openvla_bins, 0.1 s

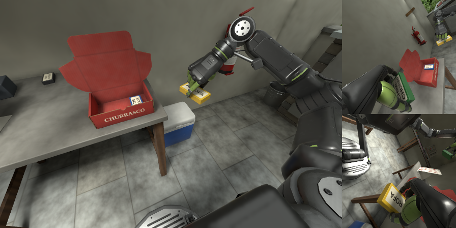R 90 -87 496, -22 47 85, -76 46 -45, 35, tips 15 12 124, 15 79 125, 6 45 63, -10 43 56, -22 42 51. L -416 -104 178, 4 43 90, -37 85 -38, 56, tips 17 1 126, 15 -95 126, 6 -45 63, -10 -43 56, -22 -42 51. Base. Camera 425, 0 -70 -72

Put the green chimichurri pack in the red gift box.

128 128 128 128 128 128 54 128 128 128 128 128 128 128 128 128 128 128 128 128 128 128 128 128 128 128 128 128 109 128 128 128 128 128 128 128 128 128 128 128 128 128 128 128 127 127 129
